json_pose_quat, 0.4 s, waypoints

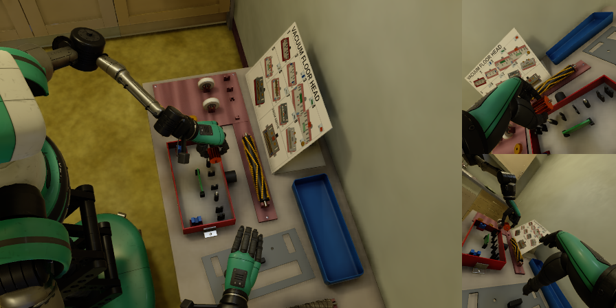R 481 -224 949, 32 56 -77, 36 67 64, 96, tips 15 -12 123, 21 106 124, 4 106 125, -13 107 122, -28 104 102. L 500 91 896, 8 -1 -100, -99 6 -8, 18, tips 15 -24 124, 15 -69 126, 6 -45 62, -10 -43 56, -22 -41 51. Base. Camera 295 -560 2171, 17 44 -88, 96 -27 5
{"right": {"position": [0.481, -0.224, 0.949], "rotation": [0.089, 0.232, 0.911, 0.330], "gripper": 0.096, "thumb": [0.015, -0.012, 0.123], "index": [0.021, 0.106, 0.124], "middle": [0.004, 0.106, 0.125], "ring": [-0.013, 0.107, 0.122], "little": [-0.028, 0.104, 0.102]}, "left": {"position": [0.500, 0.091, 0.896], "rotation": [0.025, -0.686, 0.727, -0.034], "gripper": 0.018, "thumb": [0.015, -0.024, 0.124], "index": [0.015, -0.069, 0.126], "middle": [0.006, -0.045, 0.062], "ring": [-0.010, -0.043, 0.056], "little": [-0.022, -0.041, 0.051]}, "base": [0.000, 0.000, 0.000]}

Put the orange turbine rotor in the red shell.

{"right": {"position": [0.481, -0.224, 0.950]}, "left": {"position": [0.488, 0.059, 0.841], "rotation": [0.028, -0.684, 0.728, -0.039], "gripper": 0.003, "thumb": [0.016, -0.034, 0.123], "index": [0.017, -0.058, 0.123], "ring": [-0.011, -0.042, 0.057], "little": [-0.021, -0.041, 0.052]}}
